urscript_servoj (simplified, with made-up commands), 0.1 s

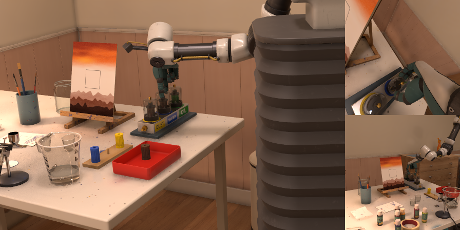R joints 12 16 77 -21 -86 85, 423 -457 843, -1 0 -100, 4 -100 0, 42, tips 16 17 124, 24 74 126, 6 74 126, -10 40 66, -21 39 60. Torso joints 446. Base. Camera 205 1306 1338, 10 -95 -31, -99 -9 -6
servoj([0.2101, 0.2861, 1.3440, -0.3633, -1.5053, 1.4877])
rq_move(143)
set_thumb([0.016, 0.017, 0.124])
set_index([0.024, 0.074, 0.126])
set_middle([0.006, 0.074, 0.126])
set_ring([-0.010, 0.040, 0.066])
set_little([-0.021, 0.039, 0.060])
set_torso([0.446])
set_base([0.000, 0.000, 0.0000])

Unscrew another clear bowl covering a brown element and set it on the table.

servoj([0.0455, 0.3799, 1.5267, -0.1915, -1.2500, 1.1114])
rq_move(188)
set_thumb([0.017, 0.037, 0.120])
set_index([0.023, 0.064, 0.124])
set_middle([0.006, 0.065, 0.123])
set_ring([-0.010, 0.040, 0.064])
set_little([-0.021, 0.039, 0.057])
set_base([0.000, 0.000, 0.0004])
